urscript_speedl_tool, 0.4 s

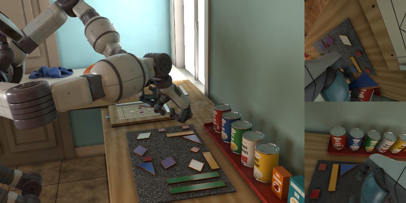R 40 515 1167, -32 90 31, 90 38 -19, 29, tips 24 24 133, 25 92 135, 9 54 93. L 21 487 1376, 96 27 3, 16 -67 72, 4, tips 25 -37 133, 27 -75 135, 8 -47 84. Camera 641, -2 35 94, 100 6 0

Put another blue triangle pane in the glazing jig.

speedl(in_tool([-0.061, -0.015, 0.028, -0.16, -0.04, -0.17]), a=5) # right
rq_move(192) # right
set_thumb([0.000, 0.000, 0.000]) # right
set_index([0.000, 0.000, 0.000]) # right
set_middle([0.000, 0.000, 0.000]) # right
speedl(in_tool([0.037, 0.002, -0.023, 0.12, 0.25, -0.10]), a=5) # left
rq_move(255) # left
set_thumb([0.000, 0.000, 0.000]) # left
set_index([0.000, 0.000, 0.000]) # left
set_middle([0.000, 0.000, 0.000]) # left
